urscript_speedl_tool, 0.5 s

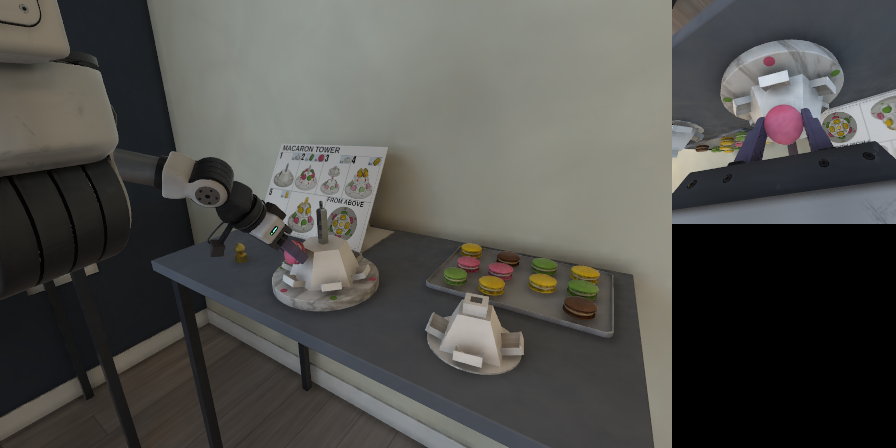R -101 279 641, 49 77 41, -64 -1 77, 47. Base. Camera 1225, -2 32 95, 100 5 0

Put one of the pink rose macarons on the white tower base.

speedl(in_tool([0.000, -0.002, 0.015, 0.00, 0.00, 0.00]), a=5)
rq_move(158)
set_base([0.000, 0.000, 0.000])
